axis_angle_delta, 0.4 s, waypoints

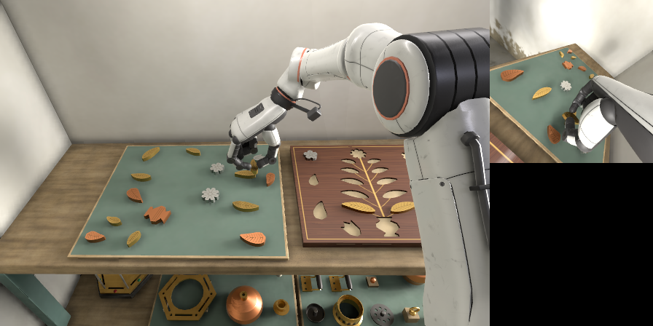R 577 351 55, -2 -1 -100, -38 93 0, 4, tips 24 47 155, 26 82 157, 9 64 89, -15 61 80, -32 59 73. Base. Camera -35 213 605, 74 19 -65, 22 -97 -4

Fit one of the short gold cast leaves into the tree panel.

position: 4.9 -11.4 0.4; rotation: -0.01 -0.01 -1.00 29.0; gripper: 0.0; thumb: 0.1 1.2 -0.5; index: 0.2 -1.0 -0.5; middle: 0.0 0.0 0.0; ring: 0.0 0.0 0.0; little: 0.0 0.0 0.0
base: 0.0 0.0 0.0
